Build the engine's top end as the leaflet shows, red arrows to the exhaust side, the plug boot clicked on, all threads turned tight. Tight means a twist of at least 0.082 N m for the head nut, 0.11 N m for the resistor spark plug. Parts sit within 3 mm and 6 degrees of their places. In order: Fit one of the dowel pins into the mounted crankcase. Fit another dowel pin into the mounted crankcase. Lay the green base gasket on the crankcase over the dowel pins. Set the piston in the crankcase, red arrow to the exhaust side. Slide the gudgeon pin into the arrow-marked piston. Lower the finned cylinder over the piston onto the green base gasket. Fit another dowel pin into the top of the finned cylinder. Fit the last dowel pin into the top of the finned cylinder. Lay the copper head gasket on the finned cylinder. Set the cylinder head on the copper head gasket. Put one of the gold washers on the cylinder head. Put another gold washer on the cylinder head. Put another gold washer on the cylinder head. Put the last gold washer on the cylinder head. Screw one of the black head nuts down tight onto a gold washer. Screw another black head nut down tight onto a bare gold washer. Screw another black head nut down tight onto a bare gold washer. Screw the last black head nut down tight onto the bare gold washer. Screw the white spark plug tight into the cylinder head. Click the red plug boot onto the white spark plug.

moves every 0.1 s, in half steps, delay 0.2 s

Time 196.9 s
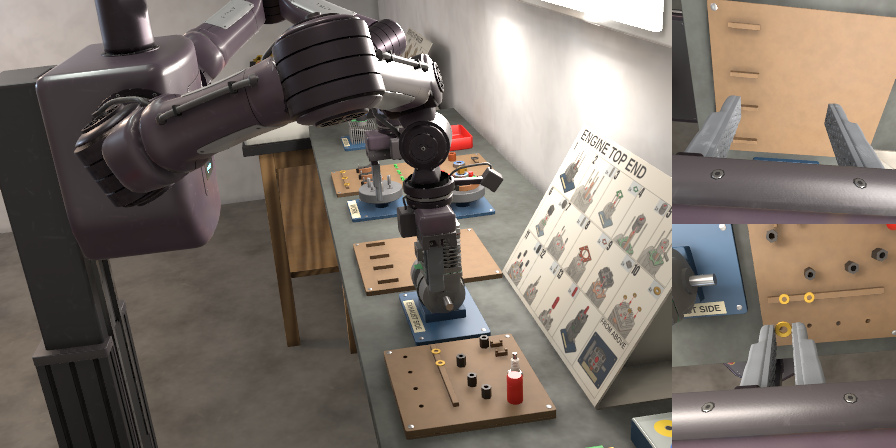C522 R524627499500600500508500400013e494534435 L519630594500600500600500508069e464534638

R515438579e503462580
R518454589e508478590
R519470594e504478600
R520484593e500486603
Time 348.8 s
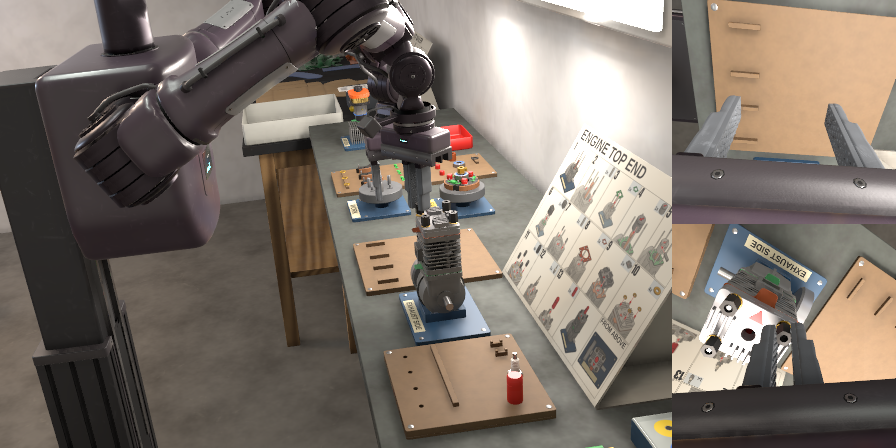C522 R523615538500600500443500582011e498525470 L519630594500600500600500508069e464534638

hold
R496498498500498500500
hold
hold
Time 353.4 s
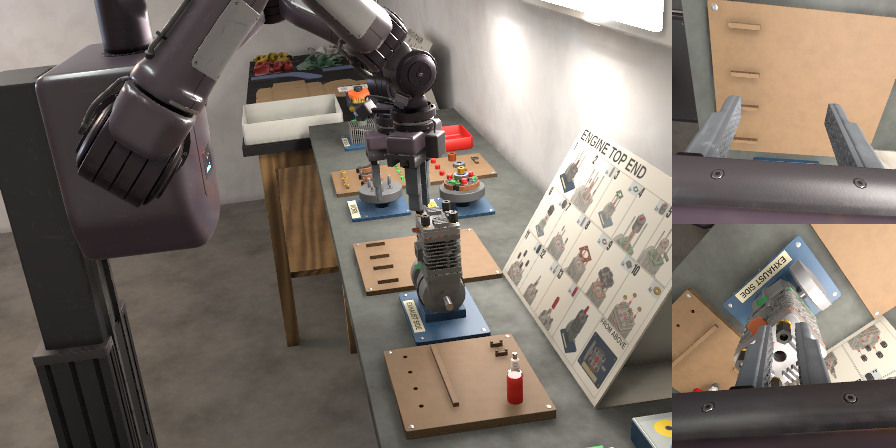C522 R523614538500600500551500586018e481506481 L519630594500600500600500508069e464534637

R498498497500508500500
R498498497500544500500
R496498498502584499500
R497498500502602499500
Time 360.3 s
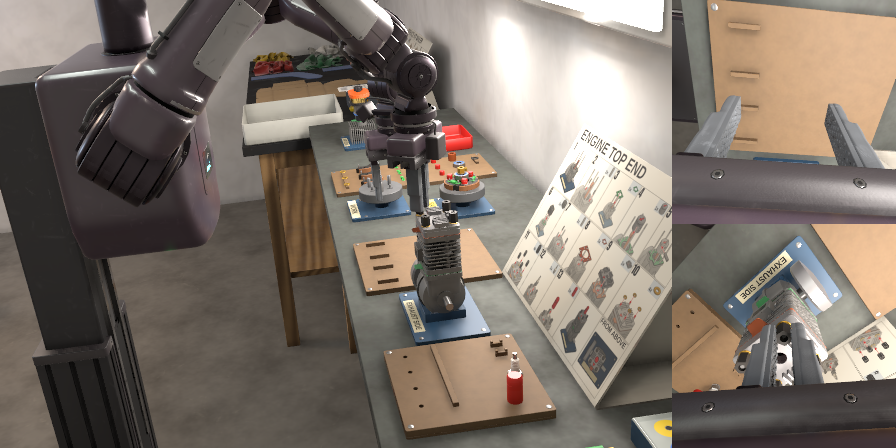C522 R523615538500600500551500586011e482507480 L519630594500600500600500508069e464534638

R496498498500584500500
R496498498500602500500
R497498500500606500500
R499498498500604500500
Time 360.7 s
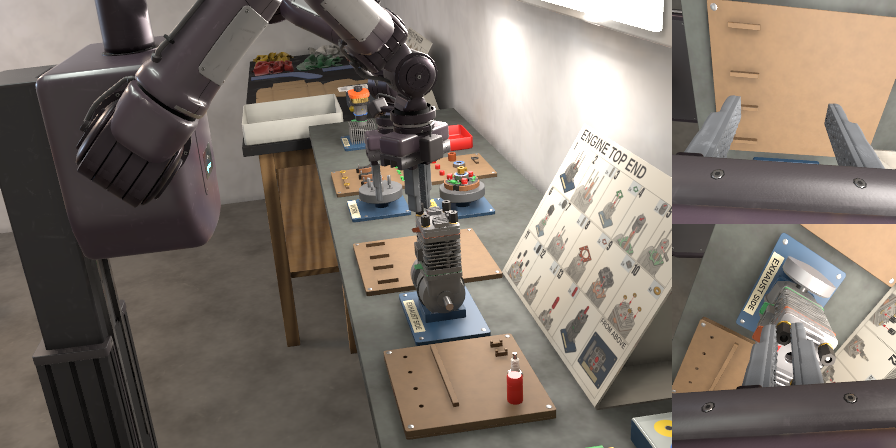C522 R523615538500600500582500557011e484508478 L519630594500600500600500508069e464534638

R499498498502604499500
R499498498502606499500
R499498498502606499500
R499498498502604499500
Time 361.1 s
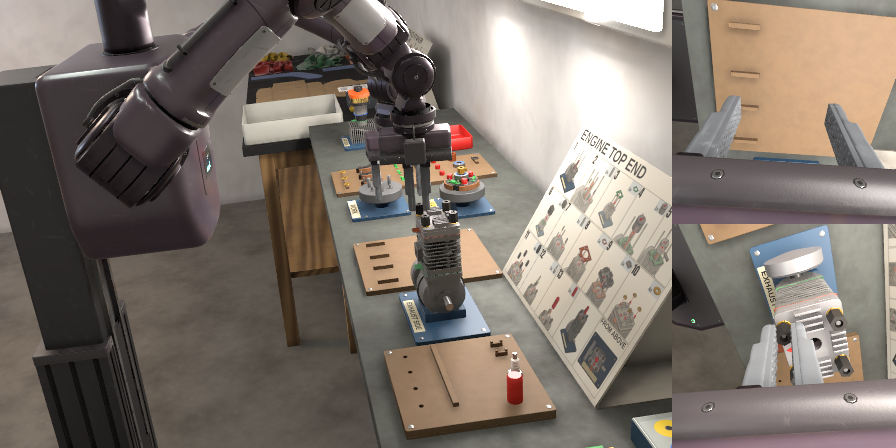C522 R523615538500600500598500480011e490514474 L519630594500600500600500508069e464534638

R499498498502606499500
R499498498502606499500
R499498498502604499500e514524495
R499498498502604499500
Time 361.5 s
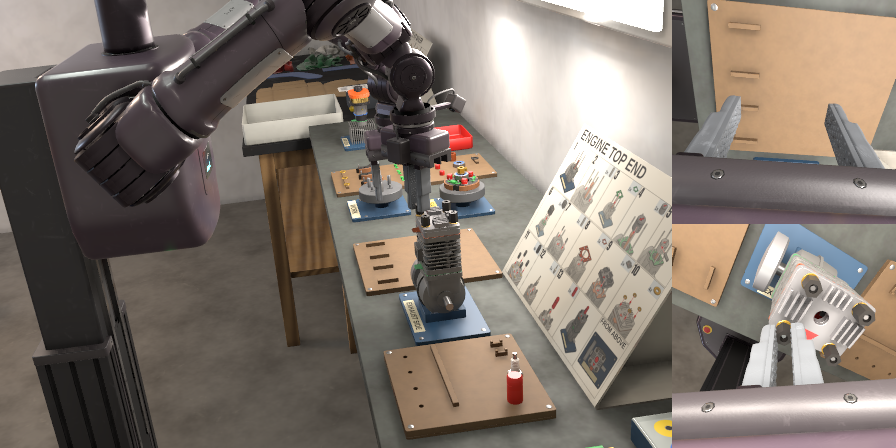C522 R523615538500600500553500415011e495520471 L519630594500600500600500508069e464534638

R499498498502606499500e506510501
R500498497502606499500
R500498497502604499500e501502504
R500498497500604500500e498496504
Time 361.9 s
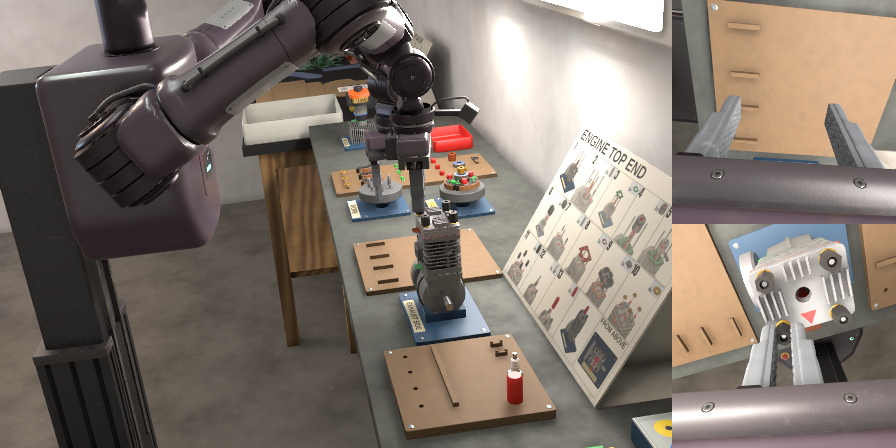C522 R523615538500600500476500403011e497524470 L519630594500600500600500508069e464534638

R500498497500606500500e499496506
R499498496500606500500e501502504
R499498496500604500500e500502503
R499498496500604500500e498498504
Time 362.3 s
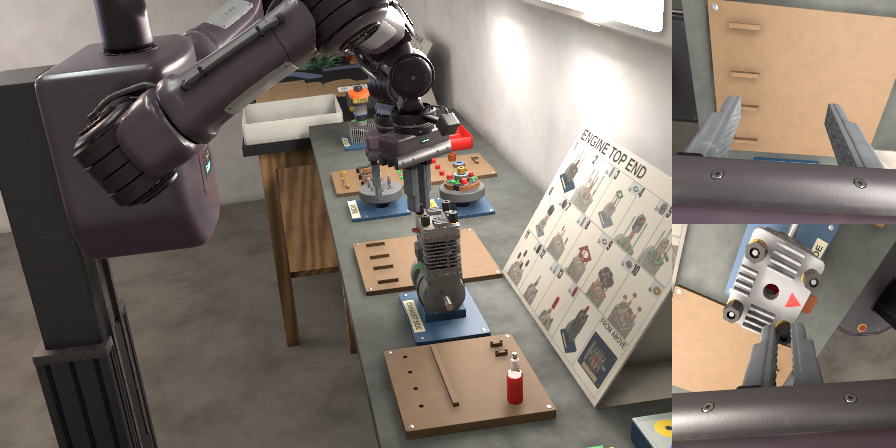C522 R523615538500600500413500450011e497524470 L519630594500600500600500508069e464534638

R499498496500606500500e501500504
R498498497500606500500e501500504
R498496497500606500500e501502504
R498496497500604500500e501502504
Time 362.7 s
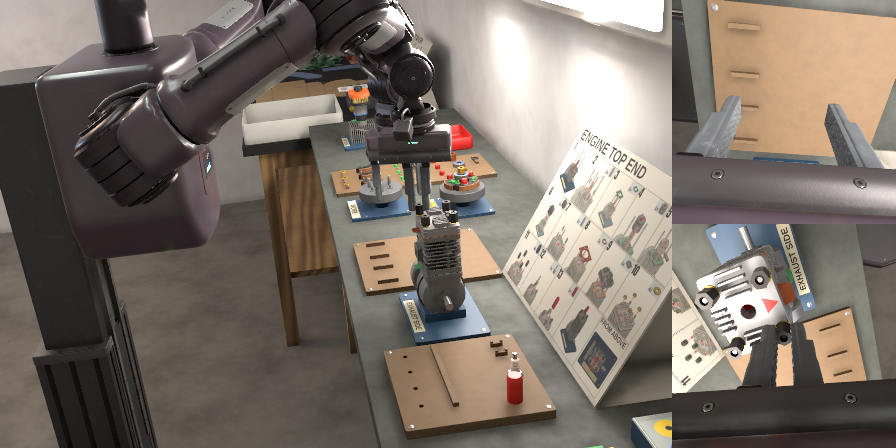C522 R523615538500600500404500528011e497525470 L519630594500600500600500508069e464534637

R498496497500598500510e501502504
R498496497500560500507
R498496497500520500500
hold
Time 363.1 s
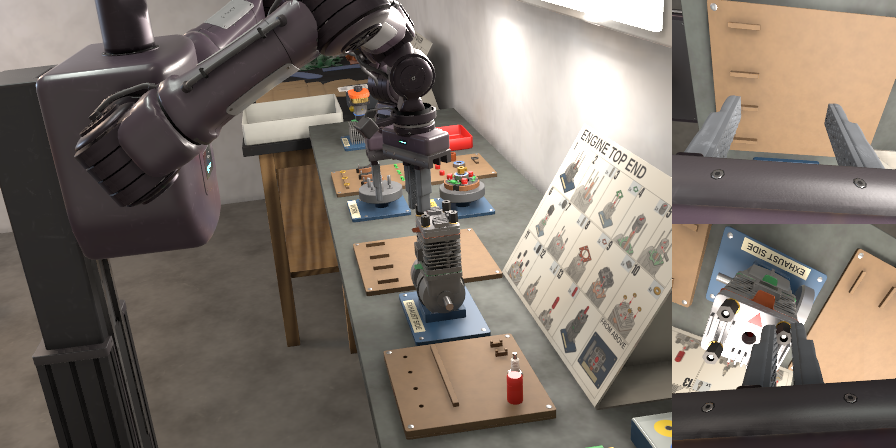C522 R523615538500600500448500585011e498525470 L519630594500600500600500508069e464534638

hold
hold
hold
hold
R498500497500456500500
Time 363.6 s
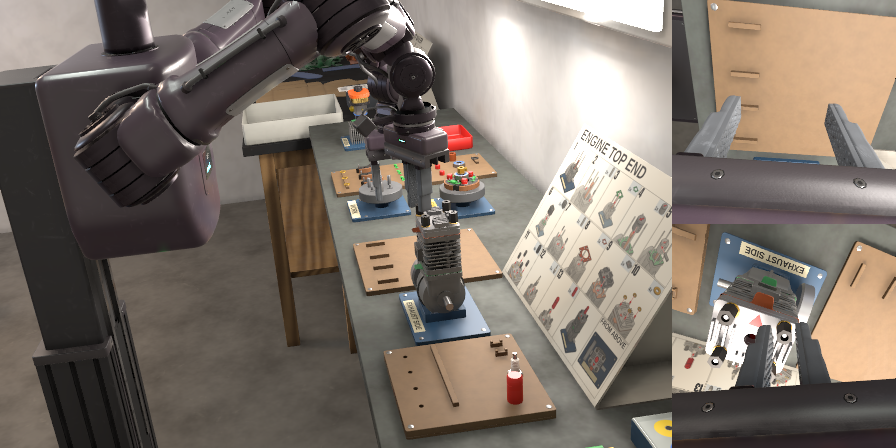C522 R523615538500600500451500587018e498525470 L519630594500600500600500508069e464534638

R498500497500412500500e488480511
R496498498500396500500
R496498498500394500500
R498500497500394500500e482476513
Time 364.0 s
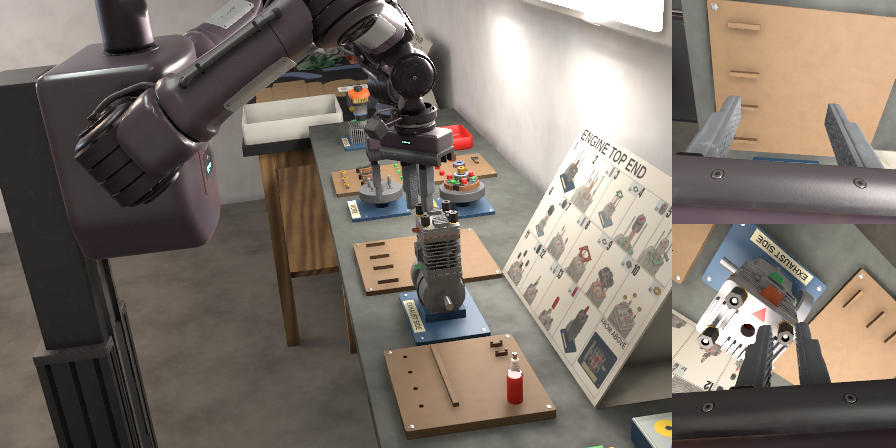C522 R523615538500600500419500559018e496523470 L519630594500600500600500508069e464534638

R498500497502396499500
R499498498502396499500
R499498498500394500500e479474521
R498498497500394500500
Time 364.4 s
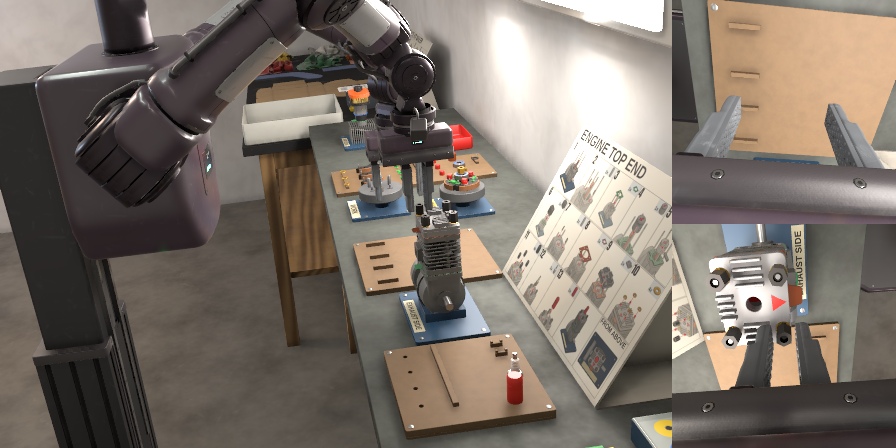C522 R523615538500600500402500482018e493517472 L519630594500600500600500508069e464534638

R496498498499396498500
R498498497500396500500
R498498497500394500500e476480521
R499498498502394499500
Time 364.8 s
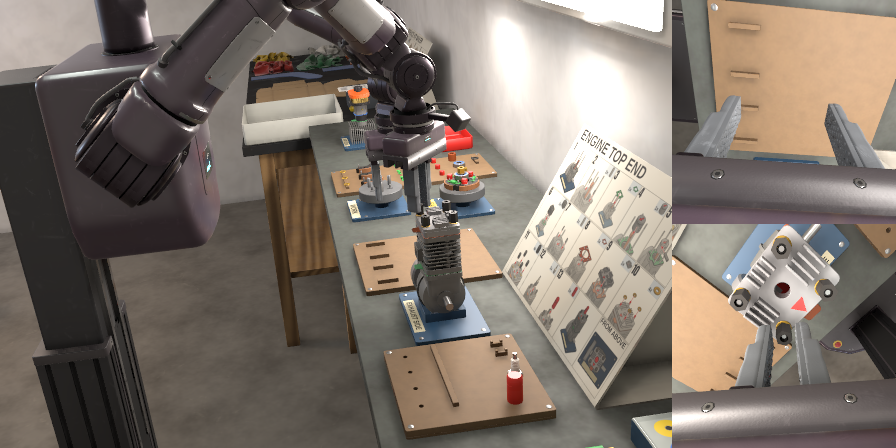C522 R523615538500600500445500417018e488511476 L519630594500600500600500508069e464534638

R498498497500396500500e487490515
R498498497500396500500e499498508
R499500498500396500500e501502504
R499500498500394500500e501502504
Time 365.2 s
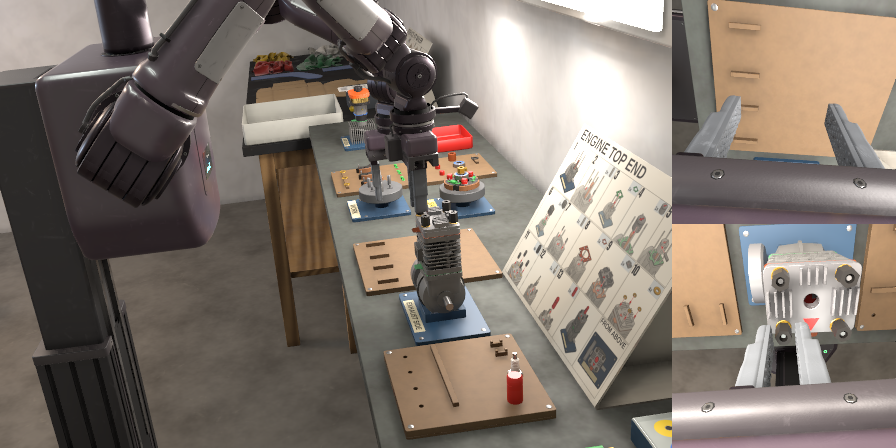C522 R523615538500600500522500402018e483507479 L519630594500600500600500508069e464534637

R499498498500394500500e502504503
R498498497500396500500e504504502
R496498498500396500500e502502503
R496498498500394500500e501502504
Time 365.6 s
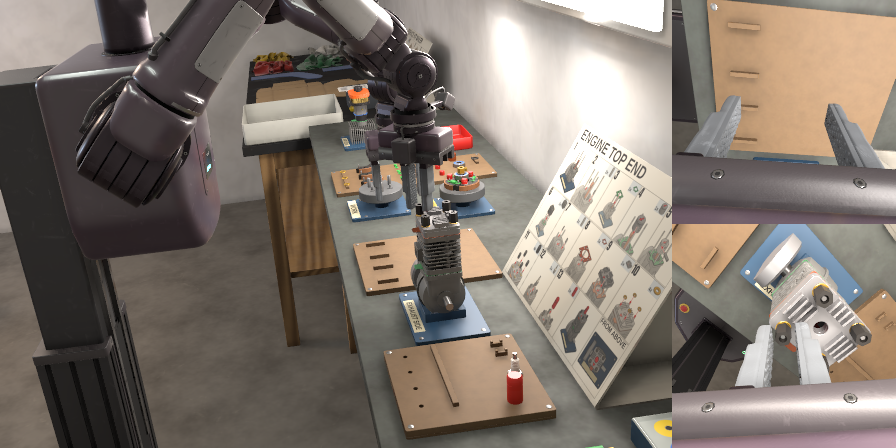C522 R523615538500600500586500448018e483507480 L519630594500600500600500508069e464534637

R499500498500394500500e502504503
R499500498500396500500e502504503
R499498498500396500500e501502504
R498498497500394500500e501502504
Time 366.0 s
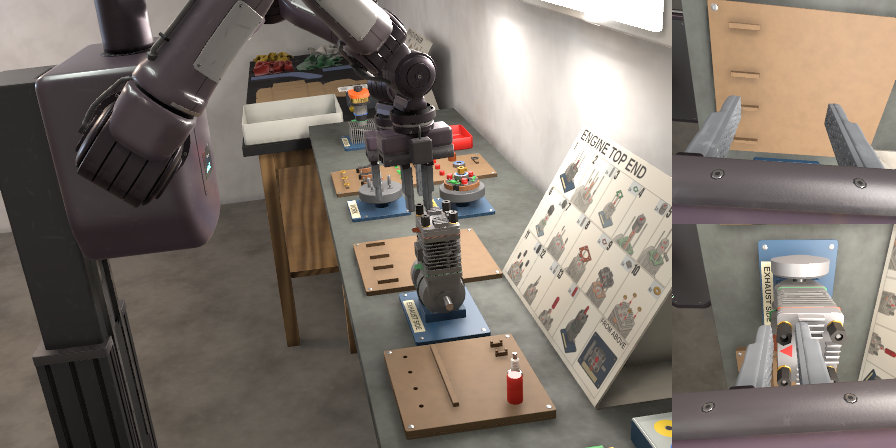C522 R523615538500600500597500526018e483507480 L519630594500600500600500508069e464534637

R498498497500402500500e504504502
R498498497500440500500
R498500497500480500500
hold
